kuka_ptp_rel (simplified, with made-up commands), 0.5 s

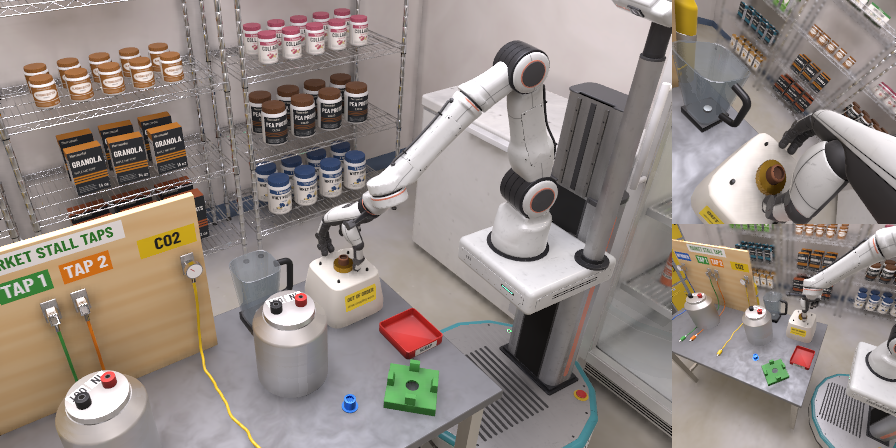R joints 9 9 126 -67 48 93, 528 -186 153, 0 0 -100, 28 -96 0, 87, tips 21 10 176, 34 119 178, 9 119 178, -14 57 89, -31 56 79. Torso joints 463. Base. Camera 1149 932 1120, -40 -73 -56, -88 48 0

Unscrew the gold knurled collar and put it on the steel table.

PTP_REL {A1 6.78, A2 1.60, A3 -2.05, A4 0.26, A5 -4.39, A6 -3.66}
GRIP(83.0)
SET_thumb({thumb_x 0.7, thumb_y 7.9, thumb_z 0.9})
SET_ring({ring_x 0.1, ring_y -0.2, ring_z 2.9})
SET_little({little_x -0.8, little_y 0.0, little_z 3.3})
